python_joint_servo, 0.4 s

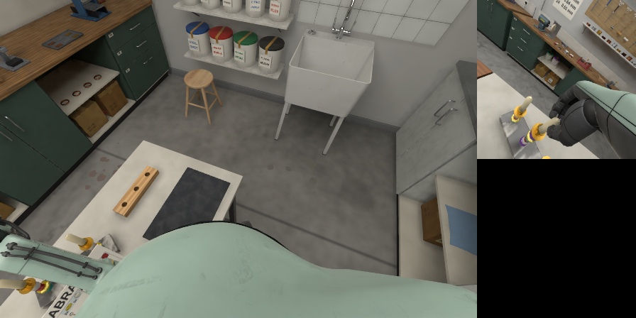R joints -57 24 114 -3 -101 3, 387 492 266, 0 0 -100, 61 80 0, 12, tips 20 39 149, 31 71 150, 8 69 150, -13 49 72. Torso joints 766. Base. Camera 97 -23 878, 53 -18 -83, -32 -95 0
arm.servo_j([-0.995, 0.414, 1.995, -0.044, -1.763, 0.054])
arm.gripper.move(0.012)
arm.move_thumb(0.020, 0.039, 0.149)
arm.move_index(0.031, 0.071, 0.150)
arm.move_middle(0.008, 0.069, 0.150)
arm.move_ring(-0.013, 0.049, 0.072)
torso.move(0.766)
base.move(0.000, 0.000, 0.000)

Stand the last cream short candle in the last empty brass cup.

arm.servo_j([-0.995, 0.414, 1.995, -0.044, -1.762, 0.054])
arm.gripper.move(0.011)
arm.move_index(0.030, 0.071, 0.149)
